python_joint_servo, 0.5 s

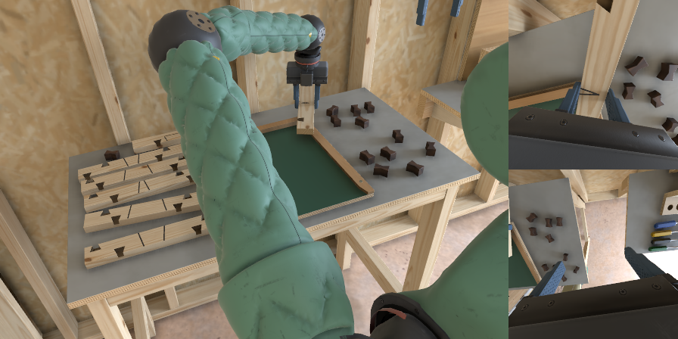R joints 134 64 -119 92 -72 101 -155, 744 -543 278, 0 0 -100, 0 -100 0, 110. L joints 113 -1 -119 70 -58 72 26, 858 -210 64, 1 0 -100, -55 -83 -1, 44. Torso joints 526. Camera -42 360 641, 73 -32 -61, -44 -90 -6
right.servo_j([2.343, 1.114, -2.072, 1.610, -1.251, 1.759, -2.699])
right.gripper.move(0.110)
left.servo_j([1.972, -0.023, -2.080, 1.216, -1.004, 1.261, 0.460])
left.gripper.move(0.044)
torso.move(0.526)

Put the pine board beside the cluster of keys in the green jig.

right.servo_j([2.341, 1.114, -2.072, 1.609, -1.252, 1.758, -2.700])
left.servo_j([2.104, 0.062, -2.231, 1.422, -0.890, 1.130, 1.268])
left.gripper.move(0.035)
